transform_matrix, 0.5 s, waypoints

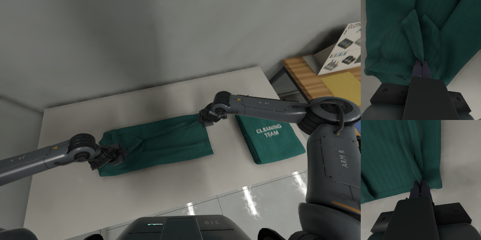R 480 -143 30, 20 8 -98, 96 18 21, 9. L 295 309 38, 15 0 -99, -92 -38 -14, 4. Base. Camera 216 -2 735, 36 -1 -93, -3 -100 0
right matrix: -0.193 0.962 0.195 0.480 0.980 0.181 0.080 -0.143 0.042 0.207 -0.978 0.030; gripper: 0.009
left matrix: 0.374 -0.915 0.149 0.295 -0.926 -0.378 0.001 0.309 0.056 -0.139 -0.989 0.038; gripper: 0.004
base: 0.000 0.000 0.000

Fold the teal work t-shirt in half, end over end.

right matrix: -0.193 0.962 0.196 0.473 0.980 0.180 0.080 -0.145 0.042 0.207 -0.977 0.036; gripper: 0.030
left matrix: 0.375 -0.915 0.149 0.287 -0.925 -0.379 0.001 0.307 0.056 -0.138 -0.989 0.044; gripper: 0.030
